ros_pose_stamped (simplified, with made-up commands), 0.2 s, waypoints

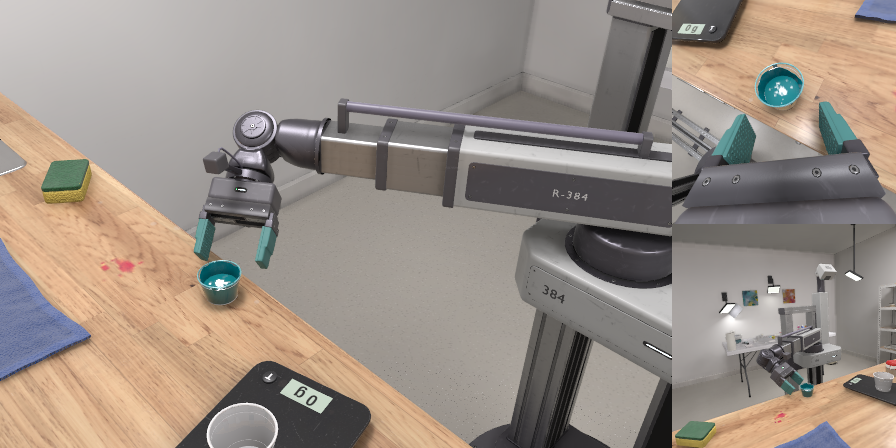R 459 -380 33, 67 46 -58, 56 -83 0, 79. Camera 888 279 621, -57 -59 -57, -72 69 0
pose: {position: {x: 0.4587, y: -0.3800, z: 0.0326}, orientation: {x: -0.849, y: -0.261, z: -0.439, w: 0.134}}
gripper: {position: 0.0789}

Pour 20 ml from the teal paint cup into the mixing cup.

pose: {position: {x: 0.4761, y: -0.3675, z: 0.0297}, orientation: {x: -0.848, y: -0.259, z: -0.441, w: 0.135}}
gripper: {position: 0.0684}
